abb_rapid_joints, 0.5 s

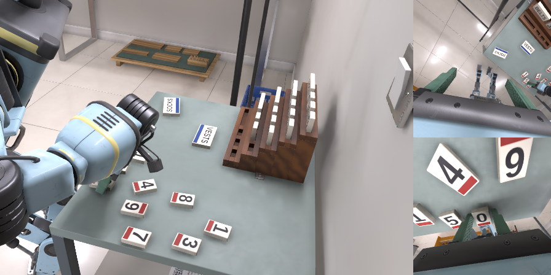R joints 128 79 -100 133 110 -92 -104, 303 -314 15, -35 15 -93, -40 -92 0, 43. L joints 167 25 -94 73 -53 115 -124, 474 154 384, 0 0 -100, 0 -100 0, 110. Torso joints 331. Base. Camera 356 -959 594, 22 79 -58, 97 -21 8
T_ROB_R: MoveAbsJ [128.3,79.2,-100.0,132.6,109.7,-91.5,-103.7], vmax, fine, tool0;
T_ROB_R: g_MoveTo 42.8;
T_ROB_L: MoveAbsJ [167.1,24.5,-93.6,72.8,-53.3,115.2,-124.5], vmax, fine, tool0;
T_ROB_L: g_MoveTo 110.0;
Set_torso [331.5];
Set_base [0.0,0.0,0.0];

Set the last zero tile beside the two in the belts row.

T_ROB_R: MoveAbsJ [128.4,79.1,-99.9,132.6,109.7,-91.8,-103.6], vmax, fine, tool0;
T_ROB_R: g_MoveTo 0.0;
T_ROB_L: MoveAbsJ [167.1,24.5,-93.6,72.8,-53.3,115.3,-124.5], vmax, fine, tool0;
Set_base [0.0,-0.2,0.0];
